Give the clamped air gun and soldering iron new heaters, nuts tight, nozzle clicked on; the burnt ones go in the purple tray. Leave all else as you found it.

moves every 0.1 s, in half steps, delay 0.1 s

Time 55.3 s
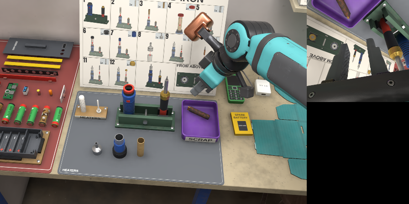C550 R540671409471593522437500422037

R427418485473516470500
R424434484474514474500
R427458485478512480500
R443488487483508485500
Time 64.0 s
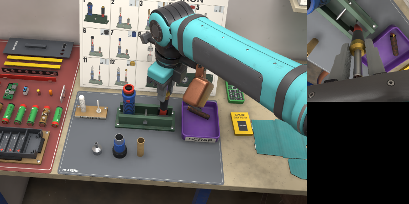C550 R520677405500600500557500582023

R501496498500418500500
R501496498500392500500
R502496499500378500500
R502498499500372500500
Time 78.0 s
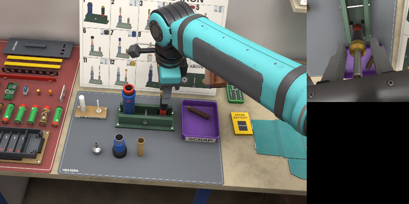C550 R520677405500600500502500600037

R501498498498598499500
R501498498500566500500
R501498498500534500500
hold
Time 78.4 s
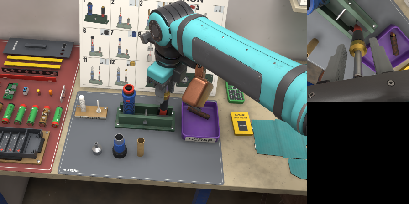C550 R520677405500600500562500578037

hold
hold
hold
R502498499500500500477
hold
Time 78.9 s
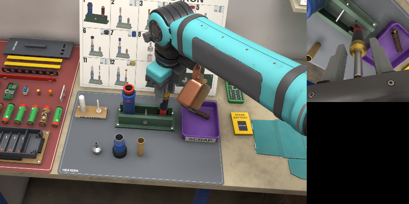C550 R520677405500600500566500575037

hold
hold
R501496498500488500500
R501496498500466500500
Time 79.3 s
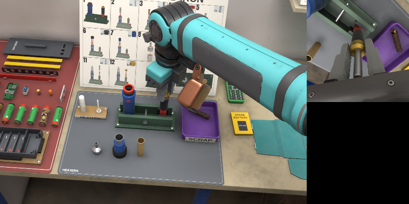C550 R520677405500600500566500575023

R501496498499434502500
R501496498499402502500
R501498498499382502500
R501498498500374500500
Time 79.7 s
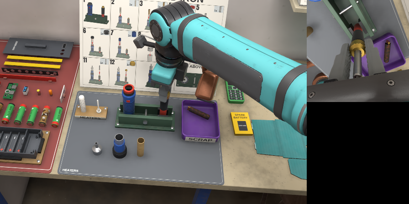C550 R520677405500600500526500597023

R501498498500372500500
R501498498500372500500
R501498498500372500500
R501498498499372502500
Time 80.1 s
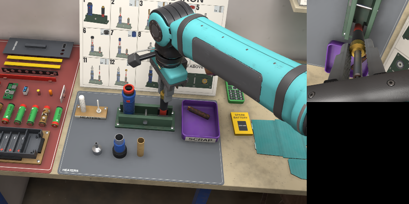C550 R520677405500600500448501585023

R501498498499370502500
R501498498499370502500
R500498500502370501500
R500498500499372502500
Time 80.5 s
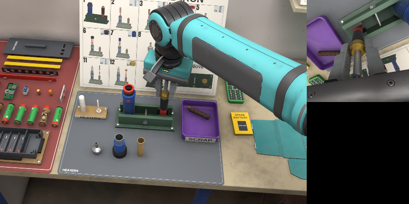C550 R520677405501600500402501520023

R500498500499372502500
R500498500499372502500
R500498500501370502500
R500498500501370502500
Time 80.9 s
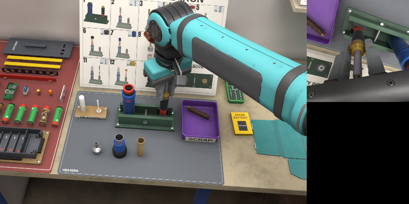C550 R520677405501600500418501442023

R500498500499372502500
R501498498499372502500
R501498498499372502500
R501498498499370502500
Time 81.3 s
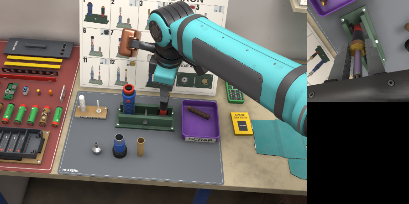C550 R520677405501600501486501401023

R501498498498370501500
R501498498498372501500
R501498498498372501500
R501498498498372499500
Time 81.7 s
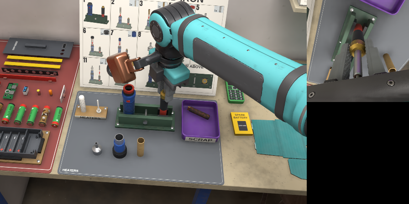C550 R520677405500600501563500422023

R501498498498370499500
R501498498500372500500
R501498498500384500500
R501498498500406500500
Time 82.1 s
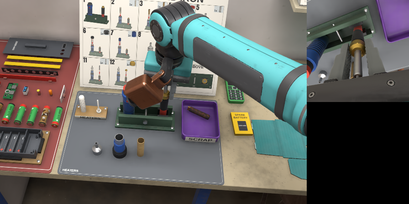C550 R520677405500600500600500492023

R501496498500436500500
R501492498500466500500
hold
R501492498
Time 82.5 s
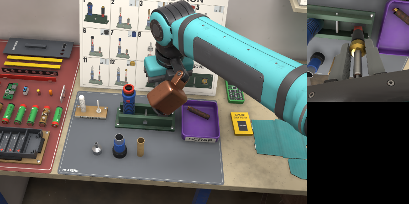C550 R520676405500600500595500530023

hold
hold
hold
R501498498500500500514
hold
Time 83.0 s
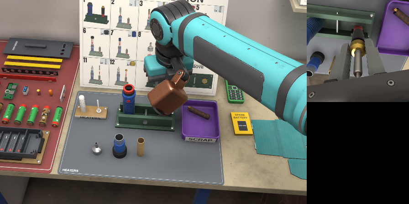C550 R520676405500600500595500530023

hold
hold
R501496498500502500500
R501490498500510500500
R501480498500518500495
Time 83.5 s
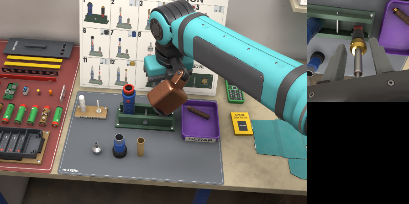C550 R520676405500600500596500529037

R502470499500530500500
R502464499500538500500
R502464501500536500500
R500470500500530500500
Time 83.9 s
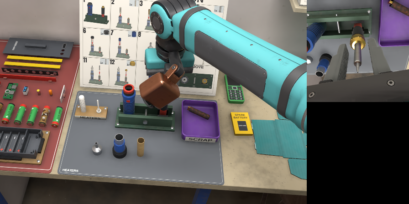C550 R520671405500600500599500510032

R501482498500518500500
hold
hold
hold
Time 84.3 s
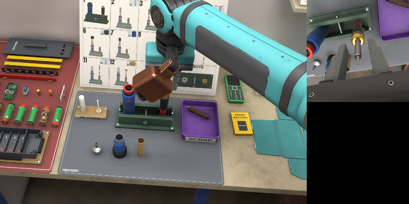C550 R520668405500600500600500500032

R501498498500500500468
hold
hold
hold
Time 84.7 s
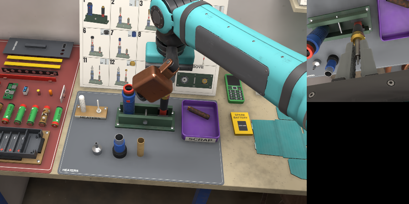C550 R520668405500600500600500500009

R501494498
R501484498
R501468498502498501500
R502446499
R502428499
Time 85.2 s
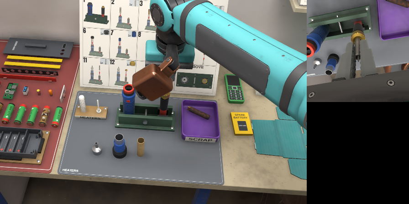C550 R520666405500600500600500500009

R501414498
R501412498
R501414498
R501422498500502500500
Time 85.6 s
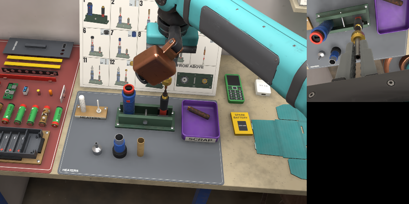C550 R520652405500600500600500501009

R499444487500504500500
R498472475500506500500
R496510451500512500500
R495540434500518500500
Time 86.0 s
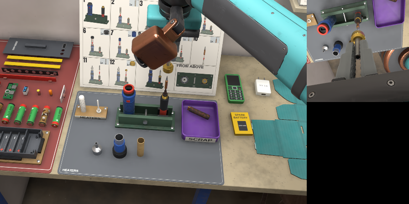C550 R520642403500600500600500498009

R494568422500524500500
R494584420500528500500
R495596424500532500500
R495602433499532502500
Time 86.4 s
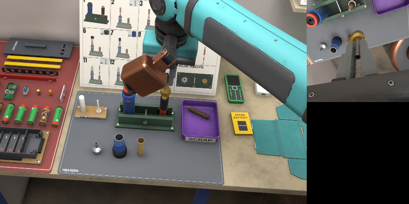C550 R519653391500600501599500485009

R496606443499532502500
R498608452499532502500
R498612462500530500500
R499610473500526500500
